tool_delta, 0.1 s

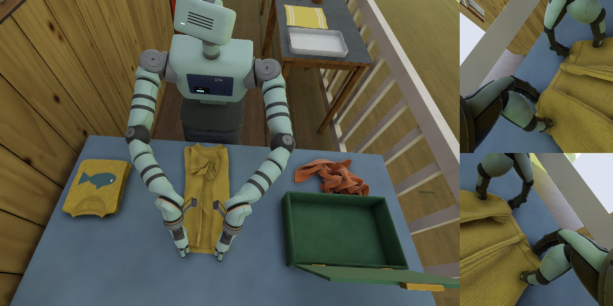R -117 880 161, 0 100 0, 27 0 -96, 43, tips 12 11 104, 18 67 105, 4 67 105. L 16 879 150, 0 100 0, 35 0 94, 43, tips 13 -11 104, 18 -67 105, 3 -67 105. Base. Camera 1697, 4 85 53, 100 -5 0

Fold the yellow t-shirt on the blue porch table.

R500500503500500500499t500500500i500499500m500499500 L501500502500500500499t500499500i500501500m500501500 B500500500
